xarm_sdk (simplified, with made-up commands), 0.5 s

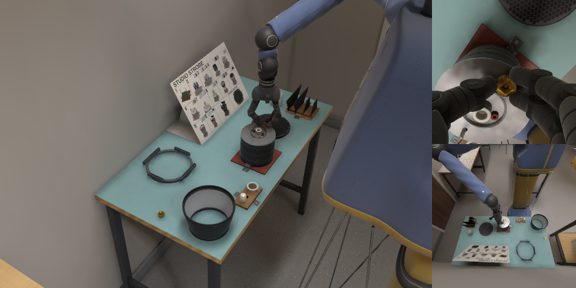R 577 -388 915, -2 1 -100, -83 -56 1, 13, tips 0 -19 177, 15 15 177, -15 17 178. Base. Camera -36 996 2070, 40 -65 -65, -85 -52 0
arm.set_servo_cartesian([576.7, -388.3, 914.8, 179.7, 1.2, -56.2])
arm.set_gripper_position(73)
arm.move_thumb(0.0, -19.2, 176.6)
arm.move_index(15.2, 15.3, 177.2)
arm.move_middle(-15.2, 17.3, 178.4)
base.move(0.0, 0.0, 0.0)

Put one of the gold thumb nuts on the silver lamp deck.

arm.set_servo_cartesian([576.6, -388.1, 914.4, 179.7, 1.2, -56.2])
arm.set_gripper_position(144)
arm.move_thumb(0.0, -24.7, 177.0)
arm.move_index(15.2, 23.1, 177.5)
arm.move_middle(-15.2, 24.3, 178.7)
